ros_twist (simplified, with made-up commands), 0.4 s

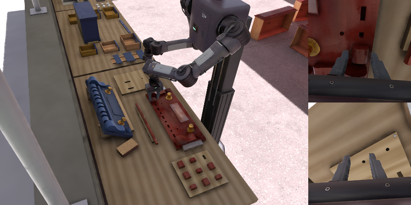R 291 -341 103, -1 0 -100, 44 90 0, 37. L 359 -79 55, 0 -1 -100, 100 -1 0, 44. Base. Camera 827 1035 1137, -28 -68 -68, -93 38 1

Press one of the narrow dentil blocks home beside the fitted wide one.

right_twist: {linear: {x: 0.000, y: 0.000, z: 0.000}, angular: {x: 0.00, y: 0.00, z: 0.00}}
right_gripper: {position: 0.037}
left_twist: {linear: {x: -0.006, y: 0.202, z: 0.050}, angular: {x: 0.00, y: 0.00, z: 0.00}}
left_gripper: {position: 0.044}
cmd_vel: {linear: {x: 0.000, y: 0.000}, angular: {z: 0.000}}
